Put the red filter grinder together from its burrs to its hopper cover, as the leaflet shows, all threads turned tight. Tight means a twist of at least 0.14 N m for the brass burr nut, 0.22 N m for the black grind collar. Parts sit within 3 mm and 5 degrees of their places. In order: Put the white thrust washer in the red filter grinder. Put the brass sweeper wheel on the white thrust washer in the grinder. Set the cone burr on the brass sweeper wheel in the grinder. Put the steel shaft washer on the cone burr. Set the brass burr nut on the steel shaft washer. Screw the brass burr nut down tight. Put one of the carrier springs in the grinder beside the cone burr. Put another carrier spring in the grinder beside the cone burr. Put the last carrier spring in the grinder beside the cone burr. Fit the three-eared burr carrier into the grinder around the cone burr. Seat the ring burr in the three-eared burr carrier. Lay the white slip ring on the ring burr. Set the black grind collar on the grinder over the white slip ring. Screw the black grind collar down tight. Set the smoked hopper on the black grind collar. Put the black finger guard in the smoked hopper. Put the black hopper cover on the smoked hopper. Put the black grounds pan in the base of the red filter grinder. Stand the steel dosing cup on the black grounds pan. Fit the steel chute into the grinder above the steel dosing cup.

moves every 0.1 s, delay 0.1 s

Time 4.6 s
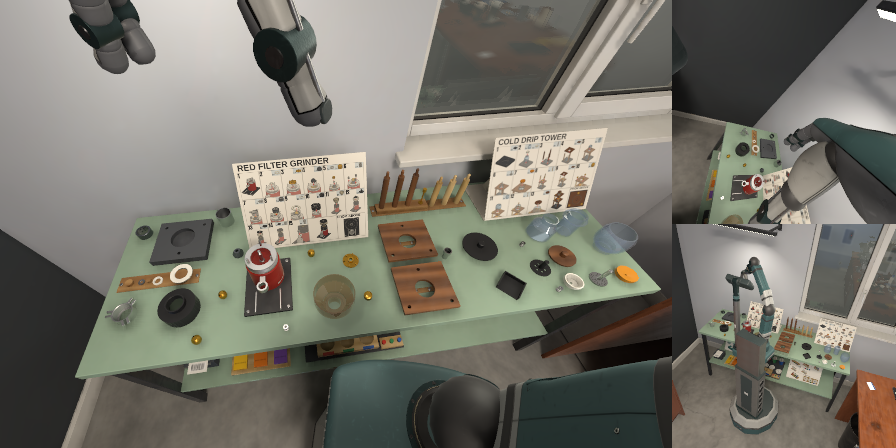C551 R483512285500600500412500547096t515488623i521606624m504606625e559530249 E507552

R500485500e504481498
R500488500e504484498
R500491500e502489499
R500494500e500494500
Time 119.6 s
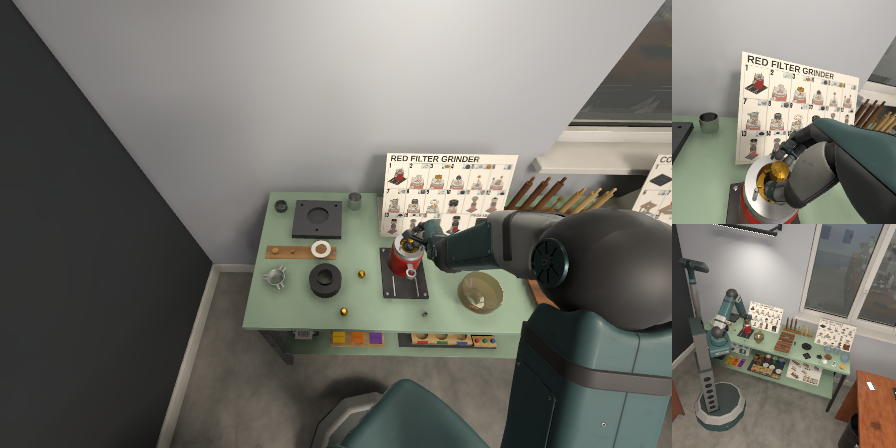C554 R555672361465590525558500582031t515524624i524570625m506570625e555551277 E549554

R497499501497476479500
R496499501497471475500
R495499501497468472500
R495500501497467472500
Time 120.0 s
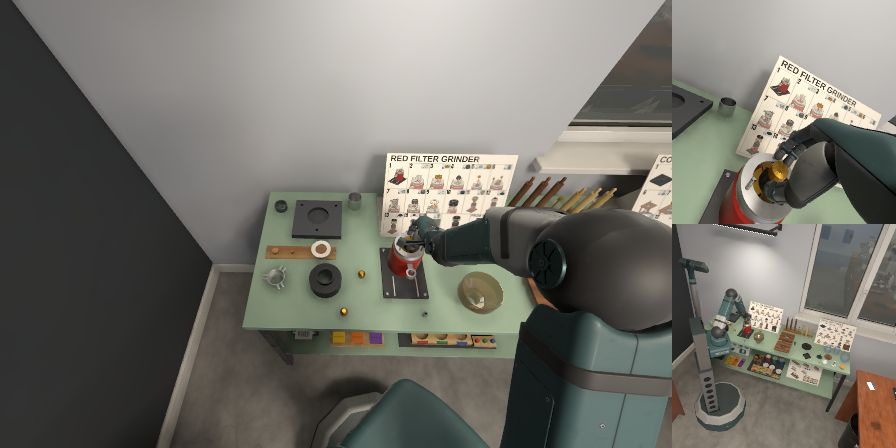C554 R555672361486598513527491596031t515524624i524570625m506570625e554550277 E549554

R495500500497467472500
R496500499497469474500
R496500499498475480500
R497501499499482485500t500504500i500494500m500495500
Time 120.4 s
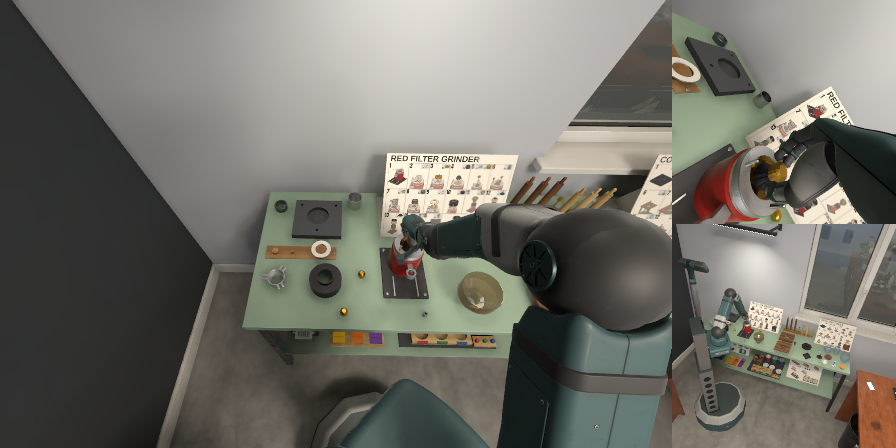C554 R554672361522597511475494597031t515524624i524570625m506570625e552550277 E549554

R499501499500490492500
Rt500504500i499494500m500495500
Rt500504500i499494500
Rt500504500i500494500m500500499
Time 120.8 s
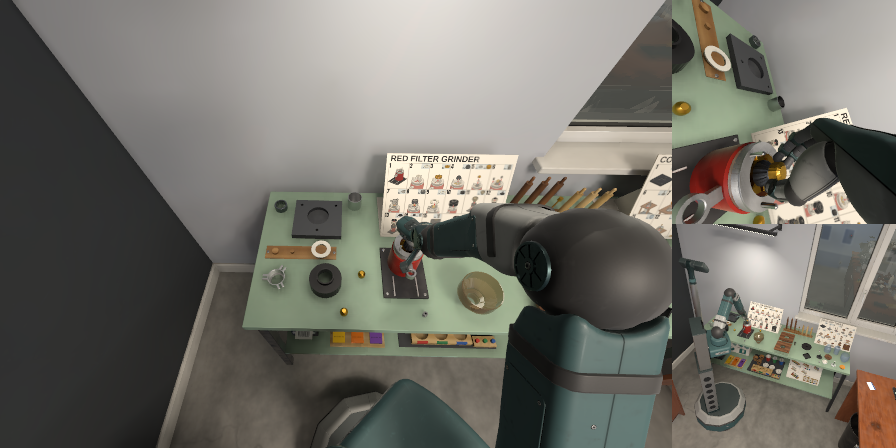C554 R554672361533593515458500591023t516527624i524564626m506566626e551550277 E549554

Ri500499499
Rt500505499i499495499m500496499
Rt501518494i498489496m500489497
Rt503530487i497482493m499483493
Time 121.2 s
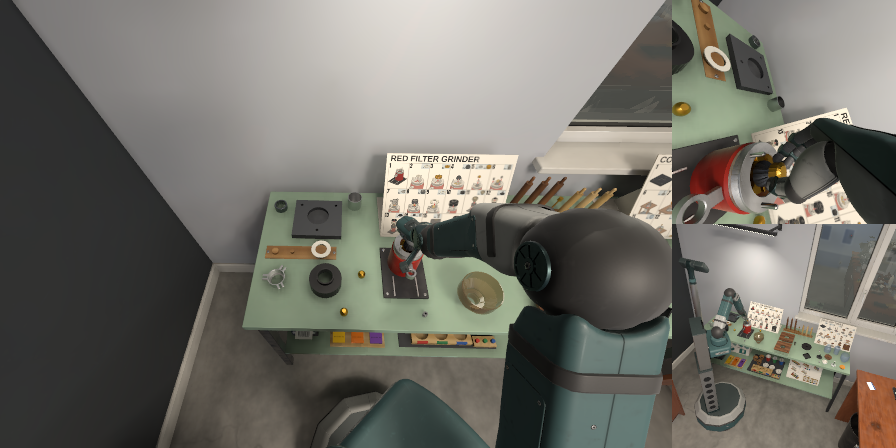C554 R554672361533593515458500591020t516529624i524563626m506566625e551550277 E549554

Rt503532485i497481492m499482492
Rt503532485i496481492m499482492
Rt503531486
hold
hold
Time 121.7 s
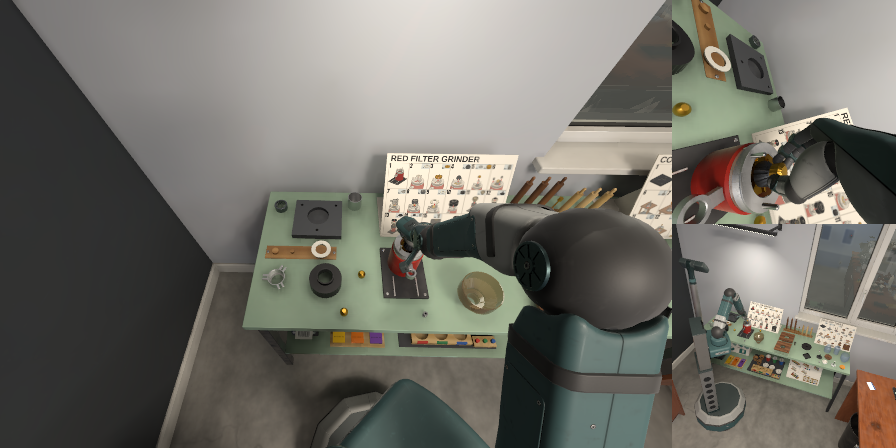C554 R554672361533593515459500591015t516532623i522561625m507564625e551550277 E549554

hold
R502498501499503503500
R502498501498507506500
R503498501497510508500
R503498501497512509500
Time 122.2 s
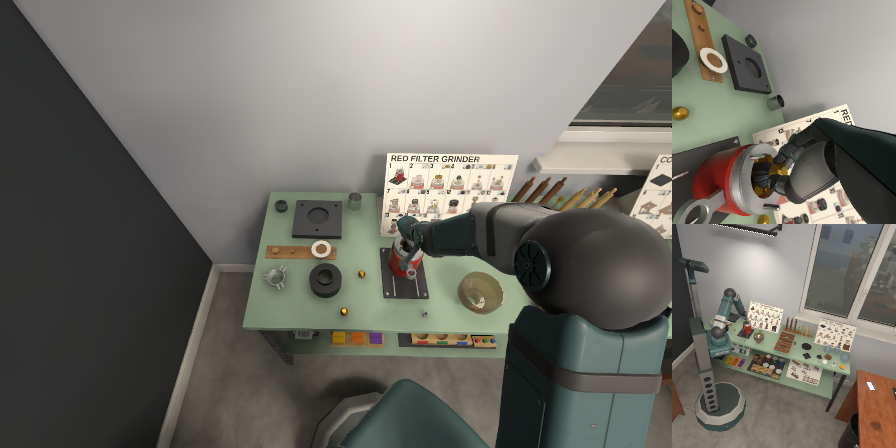C554 R554672361530595512463500593015t516532624i522561625m507564625e551550277 E549554

R503498501497514510500
R503498501498514511500
R504498501499515511500
R504498500499515510500
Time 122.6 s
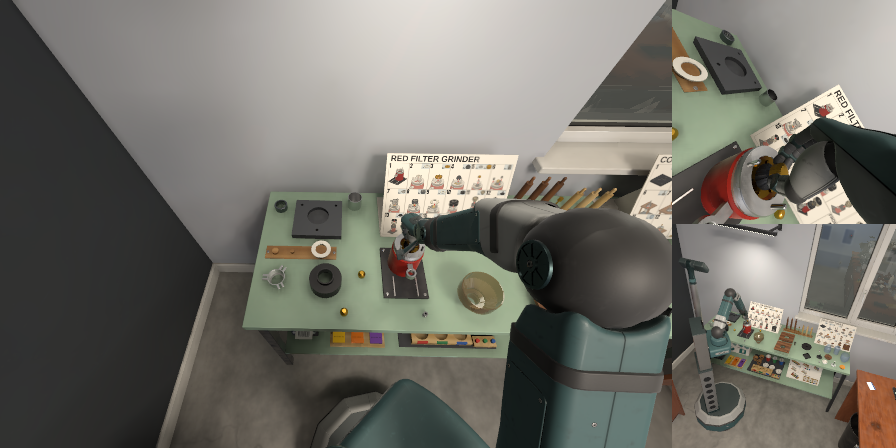C554 R554672361517598503481500598015t516532624i522561625m507564625e552551277 E549554

R503498500499515510500
R503498499500515510500
R504498499501515510500t501531486i499482493
R504499499501515510500
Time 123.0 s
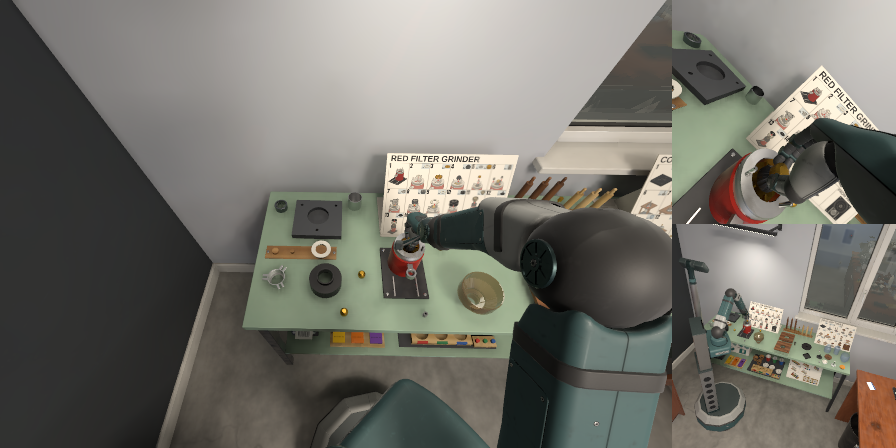C554 R554672361502600500503500600015t517532624i522560625m507563625e553551277 E549554

R503499498501515510500
R503499498502515511500i497484494
R503499498502515511500
R503499497503515511500
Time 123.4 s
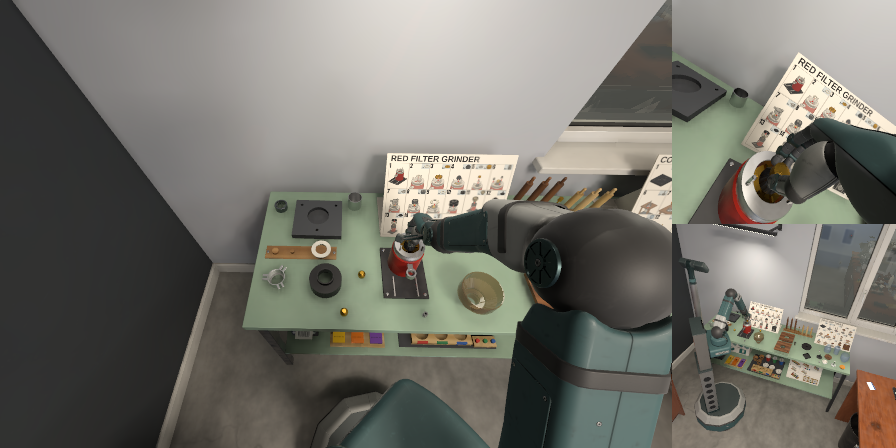C554 R554672361487599504525499597014t516532624i525558625m507564625e554551277 E549554

R503499497504514510500i496487495
R503499497504514510500
R503499496504514511500
R503499496505513510500
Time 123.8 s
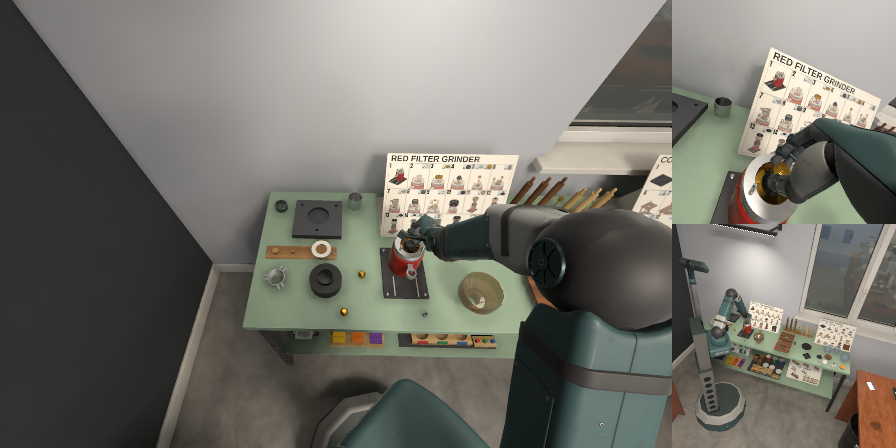C554 R555672361474596514544499590013t516533624i526557625m507564625e555551277 E549554

R503499496505510508500
R503499496503507506500
R502499497501505504500
Rt501524490i496490495m499486494
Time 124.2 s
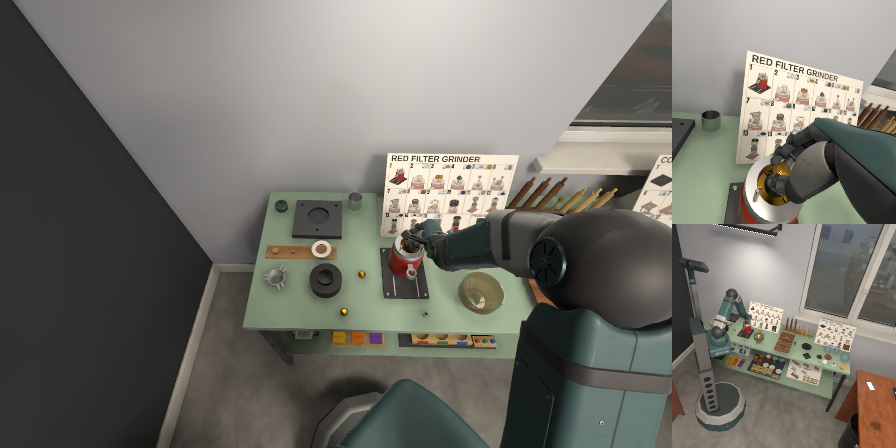C554 R555672361466591524556499583013t516532624i526557625m507564625e556551277 E549554

R502498497500501501500t500509498i499497499m500495499
Rt500499500i500501500m500501500
Rt500497500i501502500m500503500
Rt499496499i500504499m500505499
